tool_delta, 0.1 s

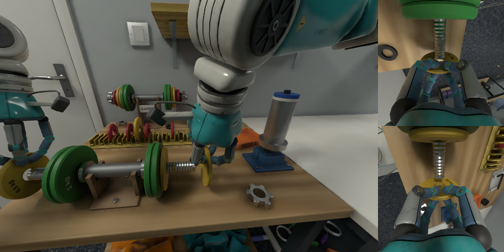R 38 160 214, -2 94 34, 65 -24 72, 11, tips 0 -12 121, 12 0 122, 0 12 122, -12 0 121. L -329 159 202, 0 97 -26, 76 -17 -63, 11, tips 0 11 122, 12 0 122, 0 -12 122, -13 0 122. Base. Head -14 24. Camera 252, 0 40 91, 100 0 0

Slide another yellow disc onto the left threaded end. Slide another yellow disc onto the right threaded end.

R500500499500500500489t500518488i471500478m501472478r527500481 L503505499500500500489t501481488i471502479m502529477r527502480 B500500500
